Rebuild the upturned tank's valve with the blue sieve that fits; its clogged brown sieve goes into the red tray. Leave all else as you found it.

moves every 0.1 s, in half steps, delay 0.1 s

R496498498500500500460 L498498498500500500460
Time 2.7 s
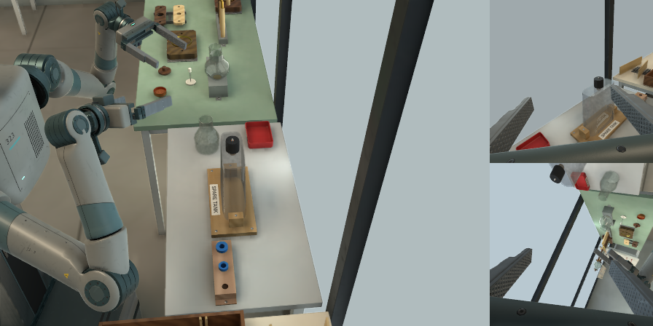C544 R442693505543536583410528535128e430737403 L446719600581522446445497416128e367784648

R502502500498500502460 L504500500500498502460
R508510505494500504460 L514502501502496504460
R523524514487500507476 L534510506503492508472
R538538523479500510500 L555518510505488514500
R554552532471500514500 L577528516507482521500
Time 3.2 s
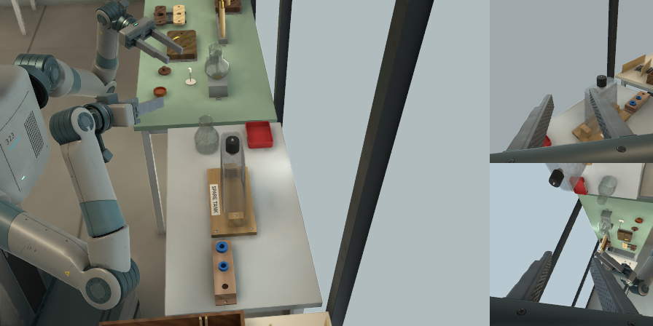C544 R444694506543539582410527534064e430736404 L449720600582524448447496415060e367782649

R563564539462500519500 L593534519508476527500
R567570539458500521500 L595536517510474531500
R567570539456500523500 L593536517510472533500
R565568537456500521500 L581536512510472533500
R566566535456502521500e524430554 L568536509510470531500
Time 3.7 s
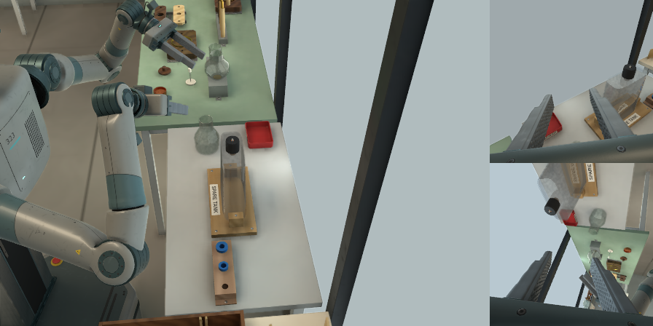C544 R458709515534566567406522526064e435729413 L469728604582545463463492408060e373767658

R564564533456502521500e522424556 L552536504510470531500
R564562531456502521500e522422562 L536536499512472531500
R560560531458500521500 L522534498510472531500
R554554528462500519500e511430571 L512530499508474529500e550416508
R550550526467500518500e509428567 L506528498508476527500e567466487
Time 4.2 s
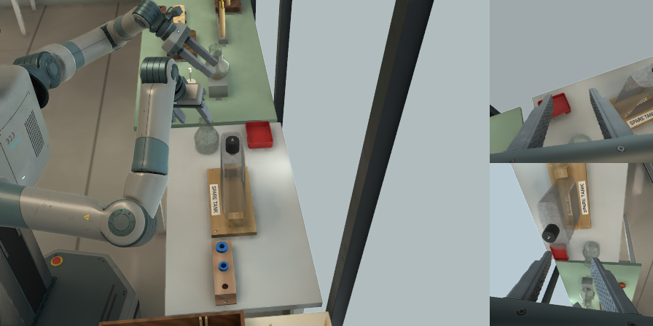C544 R472722522522588543403514521064e440715426 L479736604575564483484493402060e380742667

R554550528465502515500e506424579 L512528497508478527500
R564556531463502517500e506436607 L520530495508476529500e604510454
R567562537460502519500e500438630 L530530496508476529500e602500451
R569566537462500519500e495448648 L534530499508476527500e590488454
R560562532467500516500 L530522498508482521500e569486465
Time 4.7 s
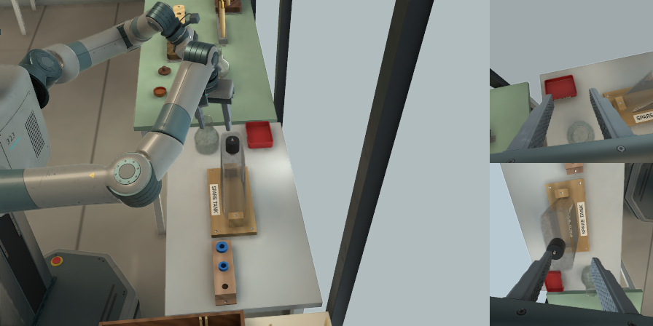C544 R484734529508598518402505518064e441701444 L483743604562579498502496400060e397738661

R550554526471500512500 L522514498505488514500e548488473
R535542519479500507500 L512506499503492508500e527492486
R521528512486500503500
R512516505 L498498498
R504506500
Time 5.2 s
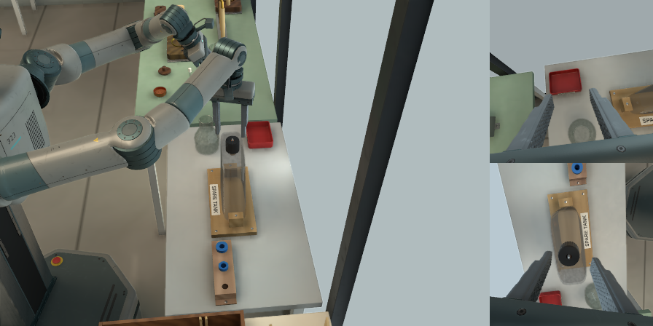C544 R494744534500600501402500518064e439696470 L488746604554584505510500400060e407735656

hold
R498498498500500500500
R496498500 L498498498
hold
hold
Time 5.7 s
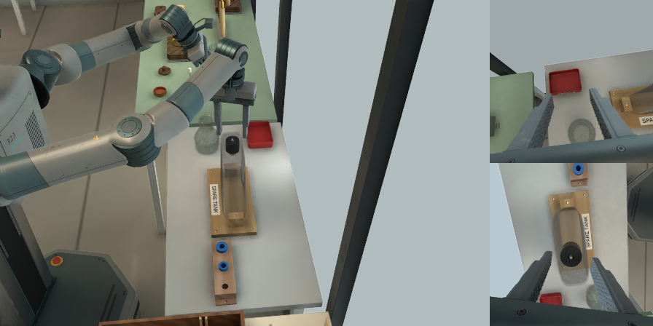C544 R494745534500600500402500518064e438696472 L487746604554584505510500400060e407735656

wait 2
R494496496 L496496498
R492496493
L496494498
hold
R496498498
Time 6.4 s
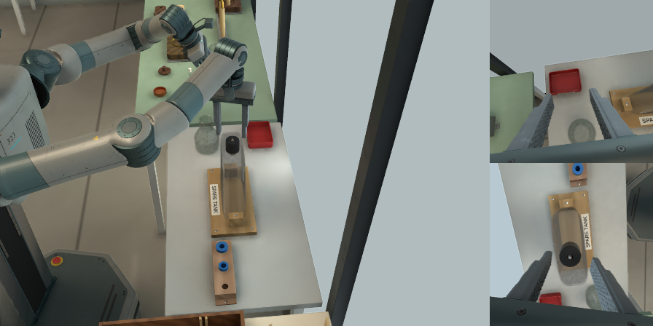C544 R494744534500600500402500518064e438696471 L487745604554584505510500400060e407735656

L496498498
hold
R496498498500506500500
R496498498500540500500e496486506
R496498498500580500500
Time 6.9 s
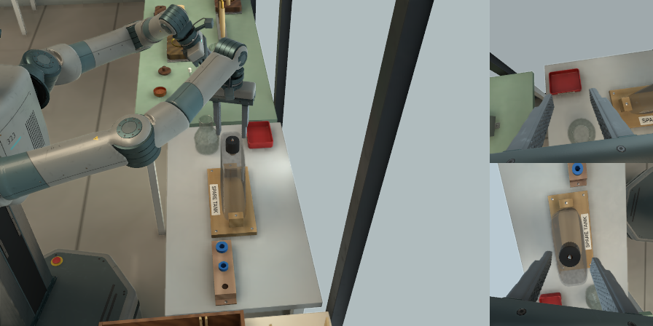C544 R494745534500600500402500519064e438696471 L487745604554584505510500400060e407735656

R498498498500610500500
R496498498500622500500
R496498498500626498500
R496498498500628498500
R496498498500628498500
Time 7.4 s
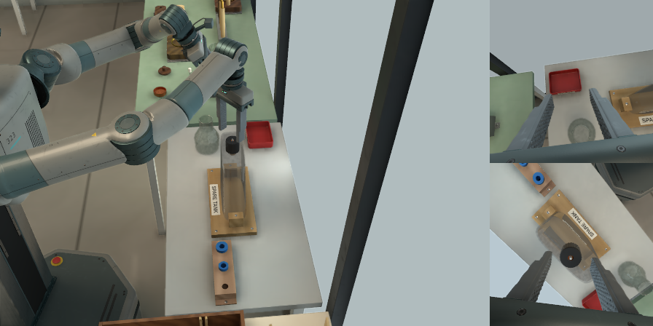C544 R494745534500600500437500577064e438694471 L487745604554584505510500400060e407735656

R496498498502628500500
R496498498502628500500
R496498498502628500500
R496498498500628500500
R496498498500622500500
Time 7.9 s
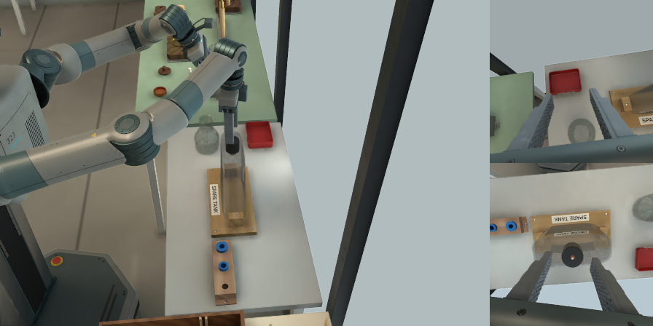C544 R494745534500600500522500597064e438693470 L487745604554584505510500400060e407735656

R496502498500590500500
R498508498500556500500
R498518498500534500500
R498528500500528500500
R498540500500530500500
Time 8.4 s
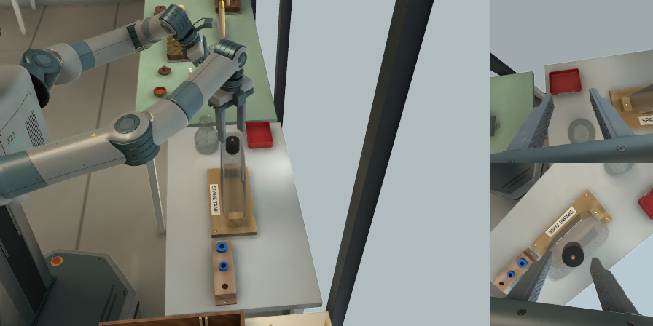C544 R494746534500600500574500568064e438694470 L487745604554584505510500400060e407735656

R500546500500534500500
R500546500500536500500
R498542500500532500500
R498532500500526500500
R498520500500518500500
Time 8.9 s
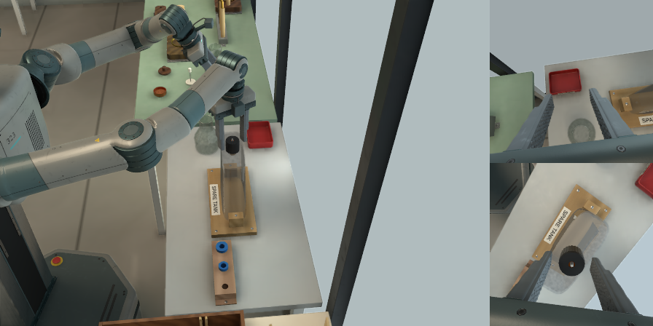C544 R494755535500600500587500549064e439699470 L487745604554584505510500400060e407735656

R498510498
hold
hold
R496498498500500500464
hold
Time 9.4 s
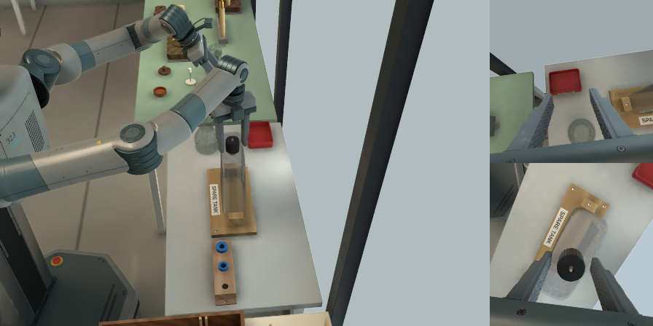C544 R495758535500600500591500542064e439701470 L487745604554584505510500400060e407735656

hold
hold
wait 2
R496498498502454500500
R496498498502408500500
R496498498500370500500
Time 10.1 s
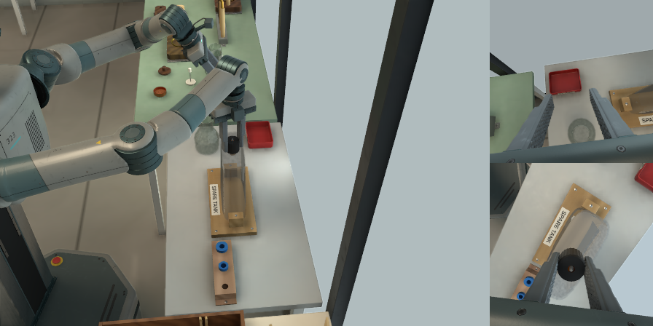C544 R494758535500600500586500551040e439701470 L487745604554584505510500400060e407735656

R496498498500356500500
R496498500500354500500
R498498500500354500500
R498498500500354500500
R498498500500354500500
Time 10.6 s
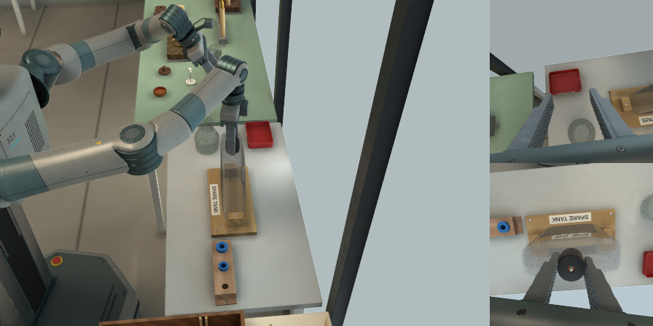C544 R494758535500600500503500600040e440701470 L487745604554584505510500400060e407735656

R498498500500352500500
R498498500500352500500
R498498500500352500500
R498498500500354500500
R496498500500354500500
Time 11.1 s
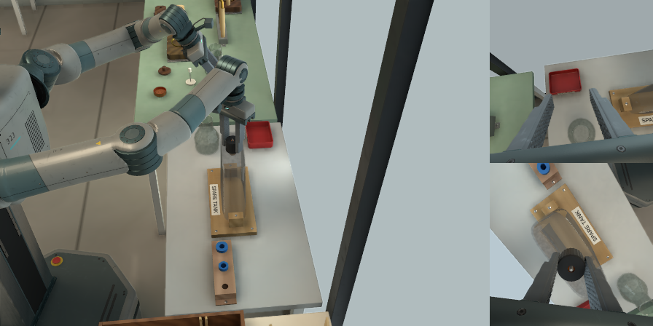C544 R494758534500600500415500553040e440701470 L487745604554584505510500400060e407735656

R496498500500354500500
R496498500500354500500
R496498500500354500500
R496498500500354500500
R496498500500352500500
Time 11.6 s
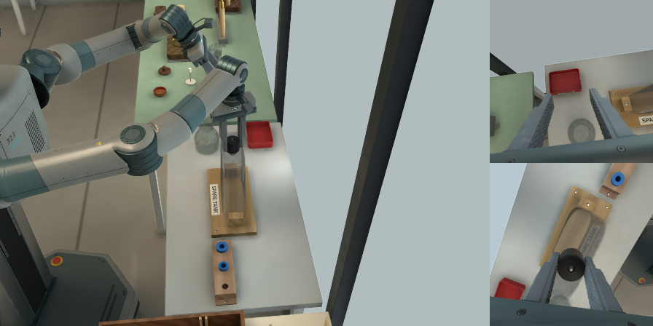C544 R495758534500600500411500454040e440701469 L487745604554584505510500400060e407735656

R496498500500352500500
R496498500500352500500
R496498500500354500500
R496498500500354500500
R496498500500354500500
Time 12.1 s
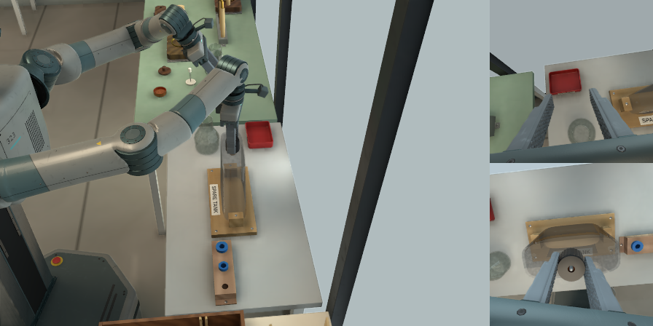C544 R495758535500600500495500400040e440701470 L487745604554584505510500400060e407735656

R496498500500360498500
R496498500500400498500
R496498500500444500500
hold
hold
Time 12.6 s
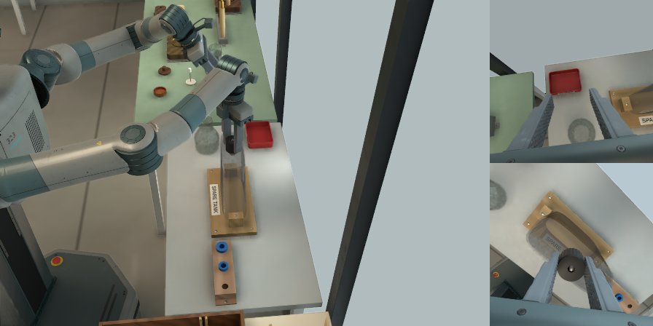C544 R495758535500600500564500423040e440701470 L487745604554584505510500400060e407735656

hold
hold
R496498498500500498512
hold
hold
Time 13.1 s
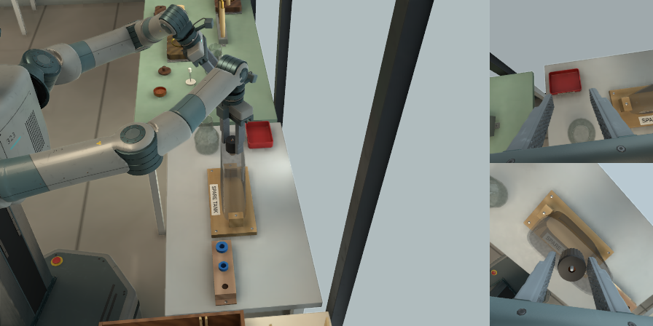C544 R494758535500600500565500424052e440701470 L487745604554584505510500400060e407735656

hold
R498498498500526500500
R496498498502570500500
R496498498502610500500
R496498498502632500500
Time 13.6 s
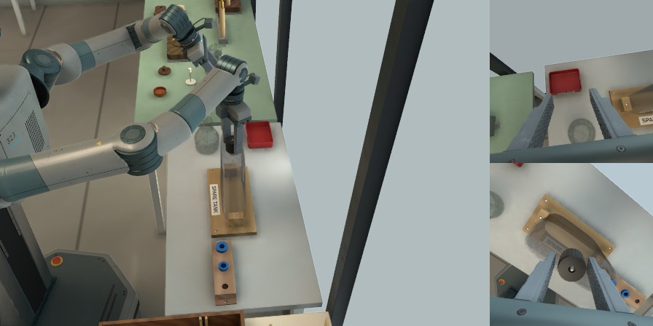C544 R494758535500600500548500412052e440701470 L487745604554584505510500400060e407735656

R498496496500640500500
R498496498500644500500e497508512
R496498498500644500500
R496500498500644500500
R496498498500644500500
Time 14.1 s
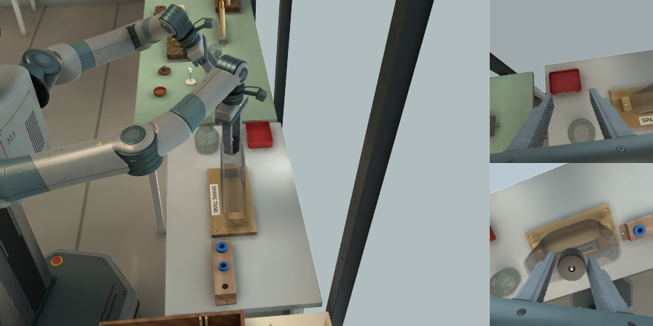C544 R494758535500600500452500412052e440701470 L487745604554584505510500400060e407735656

R496498498502646500500
R496496498502646500500
R496498498502644500500
R498498498500644500500
R498498498500644500500
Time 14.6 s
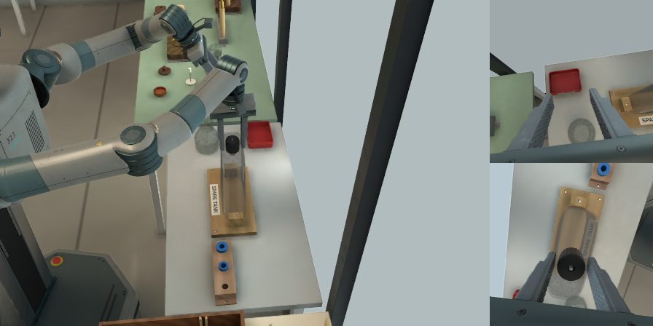C544 R494758535500600500400500495052e440701469 L487745604554584505510500400060e407735656

R496498498500644500500
R496498498500646500500
R496498498500646500500
R496498498500644500500
R496498498500644500500
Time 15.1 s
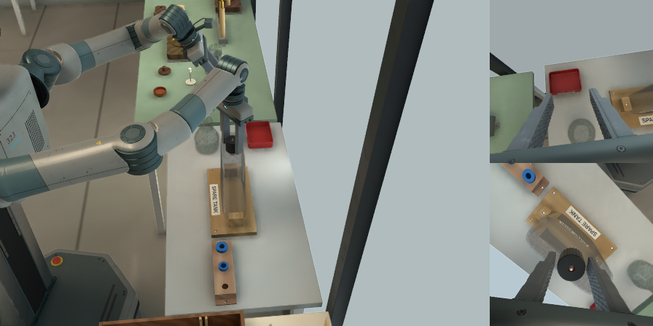C544 R494758535500600500445500583052e440701470 L487745604554584505510500400060e407735656

R496498498500644498500
R498498498500646498500
R496498498500644500500
R496498498500644500500
R496498498500644500500
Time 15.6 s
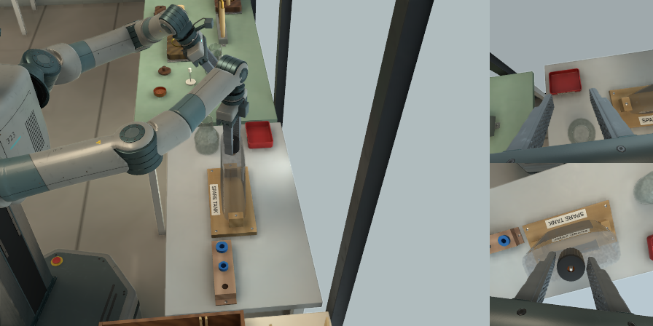C544 R494758535500600500543500591052e440700469 L487745604554584505510500400060e407735656

R496498498500644500500
R496496498500644500500
R496496498500646500500e497506510
R498496498500646500500
R496498498500620500500
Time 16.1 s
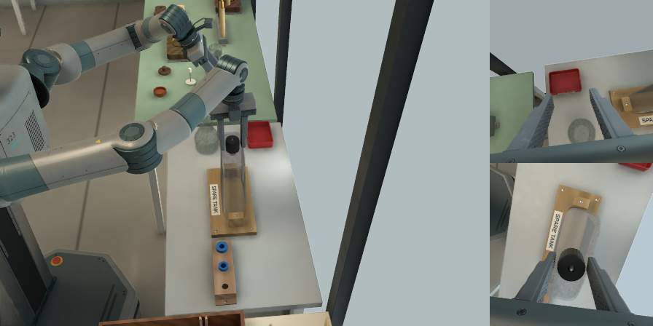C544 R494757535500600500599500510052e439700470 L487745604554584505510500400060e407735656

R496498498500576500500
hold
hold
R496498498500502500476
hold
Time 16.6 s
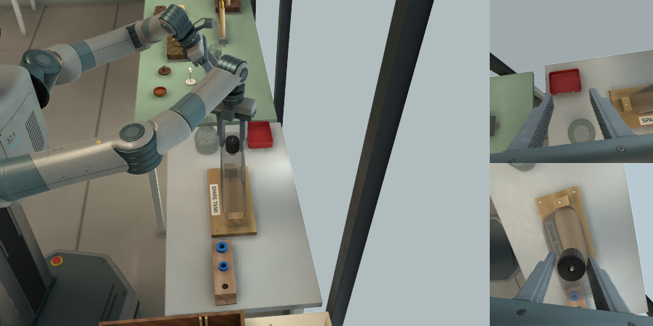C544 R494757535500600500594500467049e439700470 L487745604554584505510500400060e407735656

hold
hold
R496498498500476500500
R496498498500432500500
R496498498500392500500
R496498498500368500500
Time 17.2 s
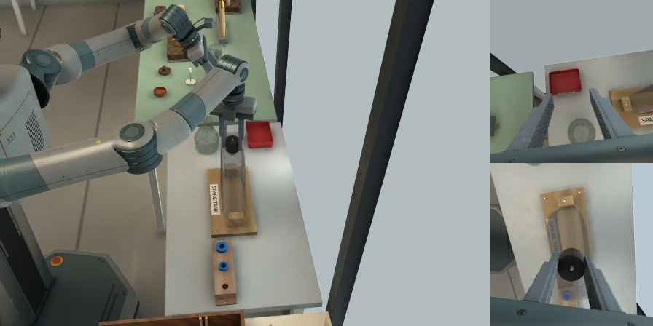C544 R494757535500600500599500487039e439700470 L487745604554584505510500400060e407735656

R496498498500358500500
R496498498500356500500
R496498498500356500500
R496498498500356500500
R498498498500356500500
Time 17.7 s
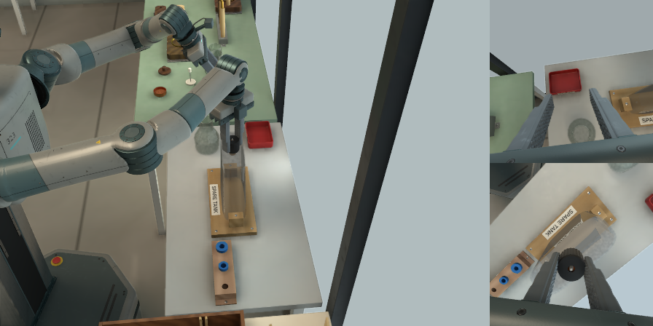C544 R494757535500600500565500576039e439700470 L487745604554584505510500400060e407735656

R498498498500354500500
R498498498500354500500
R498498498500356500500
R498498498500356500500
R498498498500356500500
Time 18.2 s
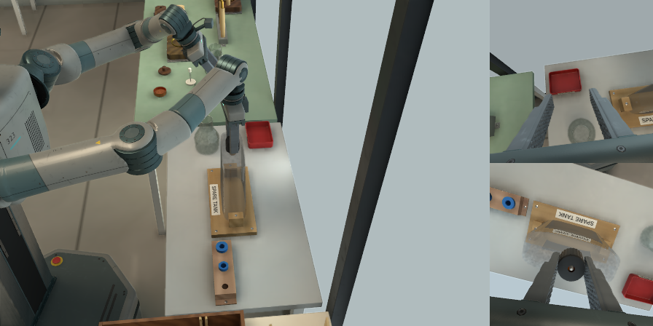C544 R494757535500600500468500595039e439700470 L487745604554584505510500400060e407735656

R498498500500354500500
R498498500500354500500
R498498500500356500500
R498498500500356500500
R496498500500356500500
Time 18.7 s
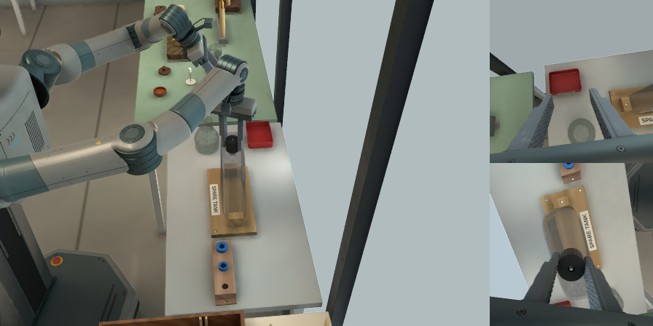C544 R494757534500600500402500522039e439700470 L487745604554584505510500400060e407735656

R496498500500354500500
R496498500500354498500
R496498500500354498500
R496498500500356498500
R496498500500356500500
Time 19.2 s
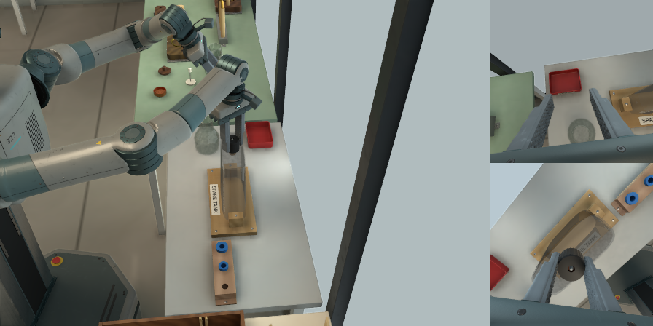C544 R495757534500600500431500428039e440700470 L487745604554584505510500400060e407735656

R496498500500356500500
R496498500500354500500
R496498500500354500500
R496498500500356500500
R496498500500380500500
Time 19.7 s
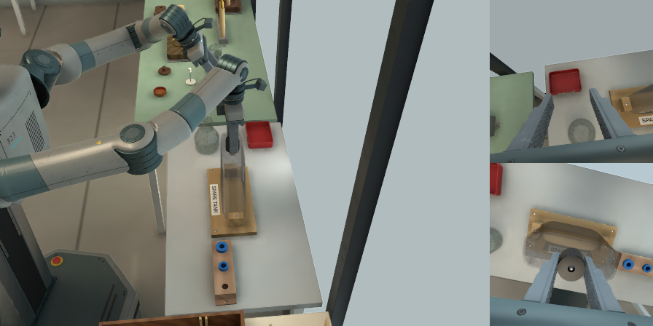C544 R495757535500600500526500404039e439700470 L487745604554584505510500400060e407735656

R496498498502424500500
hold
hold
hold
hold
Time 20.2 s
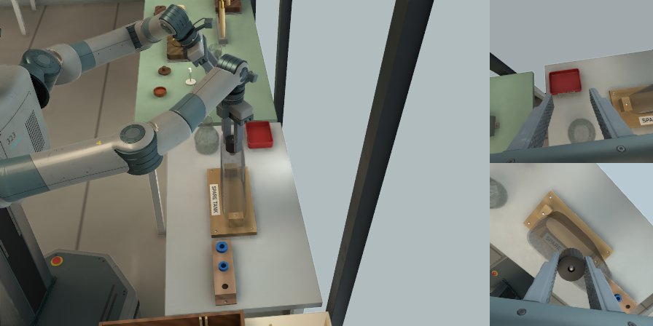C544 R495757535500600500564500424039e439701470 L487745604554584505510500400060e407735656

R496498498500500500512
hold
hold
hold
R496498498502508500500
R496498498502546500500
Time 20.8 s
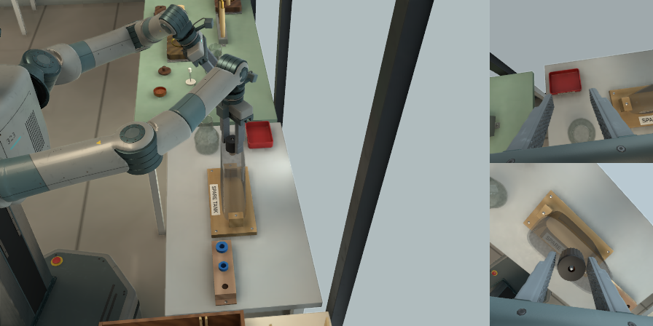C544 R494757535500600500565500424051e439701470 L487745604554584505510500400060e407735656

R496498498500588500500
R498498498500622500500
R498498498500638500500
R498498498500642500500e497508508
R496498498500644500500
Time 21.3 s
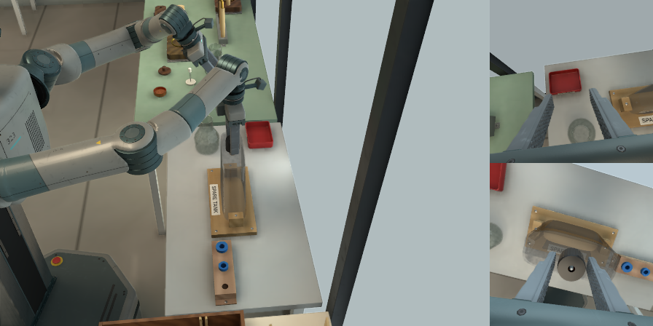C544 R494757535500600500511500401051e439700470 L487745604554584505510500400060e407735656

R496498498500644500500
R496498498500644500500
R496498498500644500500
R496498498500644500500
R496498498500646498500
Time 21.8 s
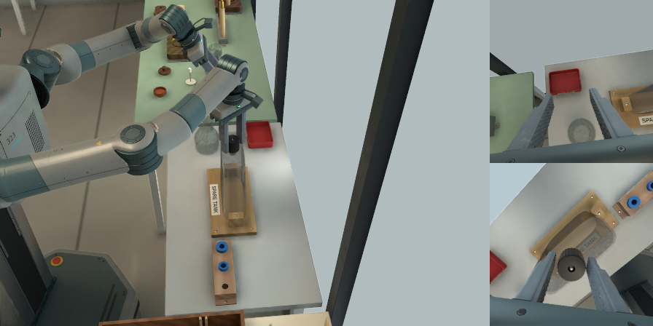C544 R495757535500600500421500438051e440701470 L487745604554584505510500400060e407735656

R496498498500646498500
R496498498500644498500
R496498498502644500500
R498498498502644500500
R498498498502644500500
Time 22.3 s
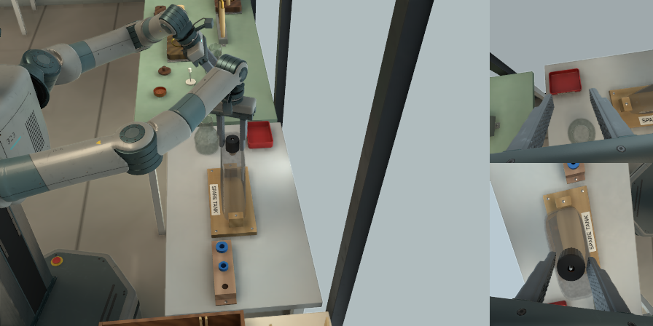C544 R494757535500600500407500536051e439700470 L487745604554584505510500400060e407735656

R496498498500644500500
R496498498500644500500
R496496498500644500500
R496496498500644500500e499508512
R496498498500644500500
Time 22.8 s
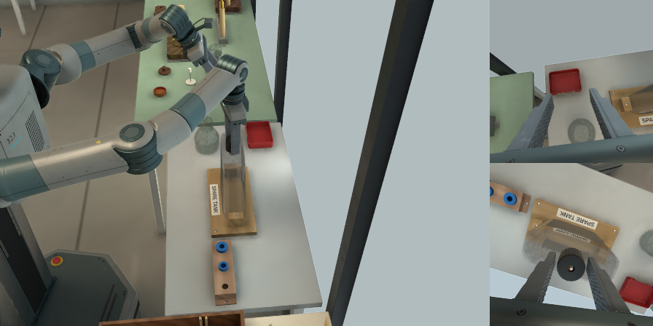C544 R495757535500600500482500598051e439700470 L487745604554584505510500400060e407735656

R496498498500644500500
R498498498500646500500
R496498498500646500500
R496498498500644500500
R496498498500644500500
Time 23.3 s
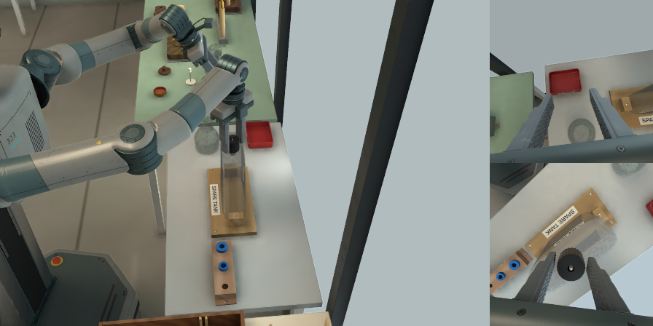C544 R495757535500600500575500566051e439700470 L487745604554584505510500400060e407735656

R496498498500644500500
R496498498500638500500
R496498498500598500500
R496498498500554500500
hold
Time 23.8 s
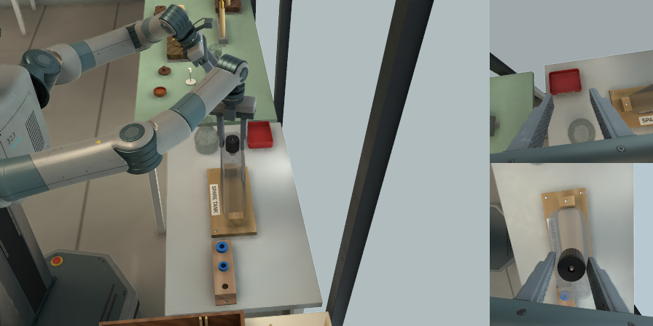C544 R494757535500600500597500476051e439700470 L487745604554584505510500400060e407735656

R496498498500506500477
hold
hold
hold
R496498498500492500500
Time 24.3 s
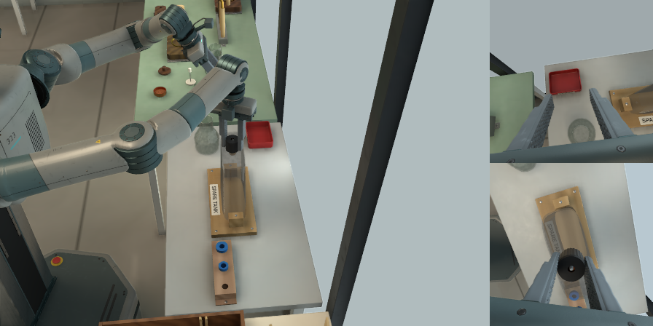C544 R494757535500600500595500467039e439700470 L487745604554584505510500400060e407735656

R496496498500454500500
R496496498500410500500
R496496498500376500500
R496494498500362500500
R496494498500358500500
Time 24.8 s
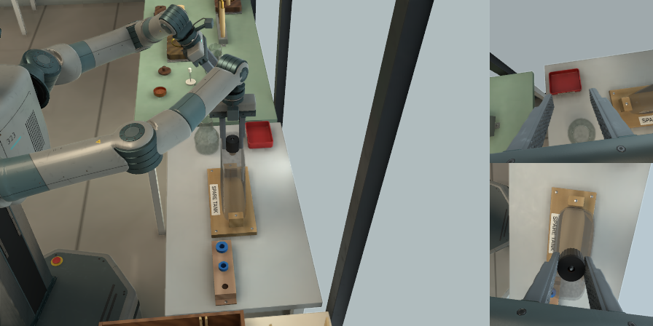C544 R494757535500600500599500516039e439700470 L487745604554584505510500400060e407735656

R496494498500356500500
R496492498500356500500
R498492498500356500500
R498492498500356500500
R498490498500356500500
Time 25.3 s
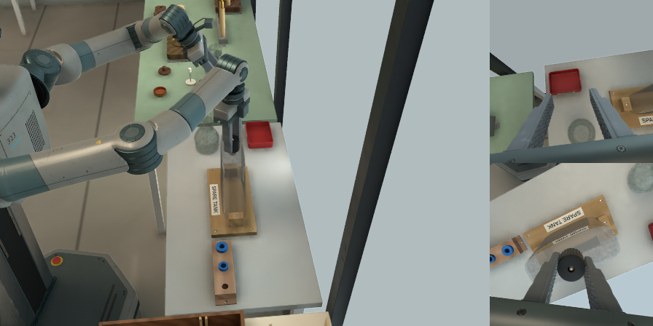C544 R494757535500600500538500592039e439700470 L487745604554584505510500400060e407735656

R498490498500354500500
R498490498500354500500
R498490498500354500500
R498490498500356500500
R498490500500356500500
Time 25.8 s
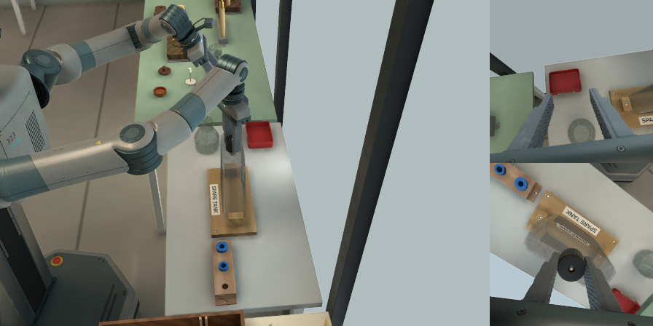C544 R494757534500600500440500580039e439700469 L487745604554584505510500400060e407735656

R498490500500356500500
R498490500500356500500
R496490500500356500500
R496490500500356500500
R496490500500354500500
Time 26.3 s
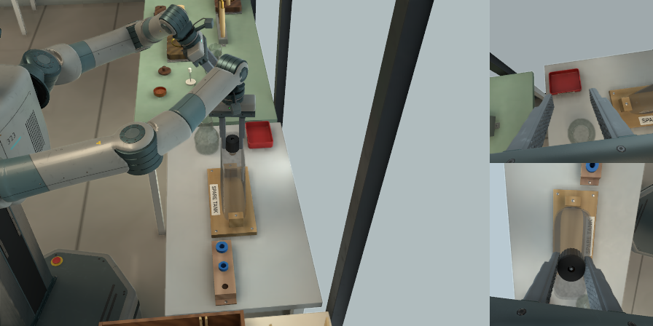C544 R494757534500600500400500491039e439700469 L487745604554584505510500400060e407735656

R496490500500354500500
R496490500500354500500
R496490500500356500500
R496490500500356500500
R496490500500356500500
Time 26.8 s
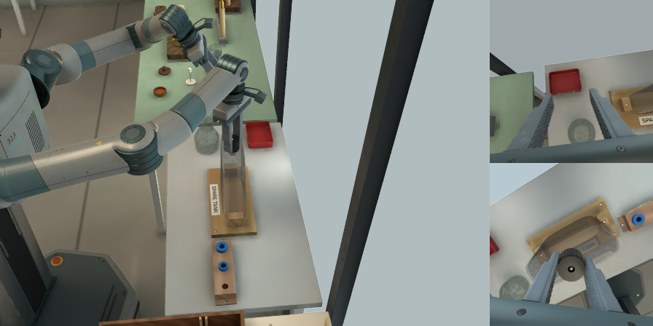C544 R495757535500600500456500410039e440700469 L487745604554584505510500400060e407735656

R496490500500354500500
R496490500500354500500
R496490498500362498500
R496490498500402498500
R496490498500446500500
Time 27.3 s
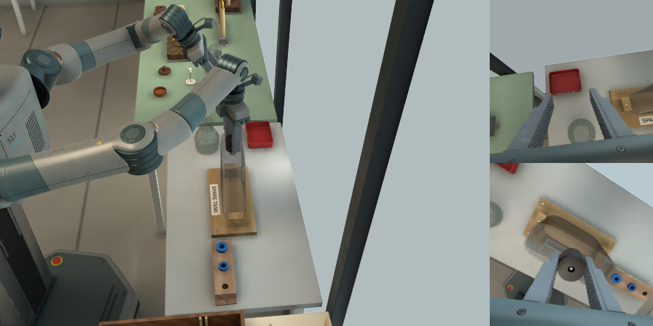C544 R495757535500600500553500415039e439700470 L487745604554584505510500400060e407735656

hold
hold
hold
hold
R496490498500500498512
hold
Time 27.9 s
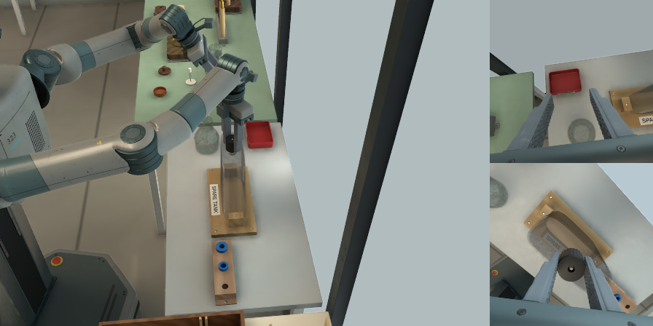C544 R495757535500600500565500424039e439700470 L487745604554584505510500400060e407735656

hold
hold
R498502498500524500500
R498500498500566500500
R496500498502606500500
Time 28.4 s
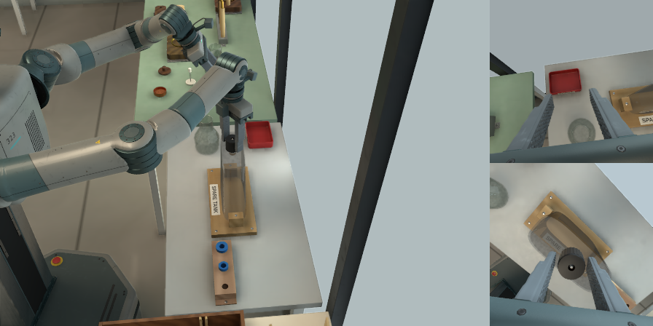C544 R495756535500600500563500422051e439700470 L487745604554584505510500400060e407735656

R496498498502630500500
R496500498502638500500
R496500498500642500500e499508514
R496500498500642500500
R496500498500642500500
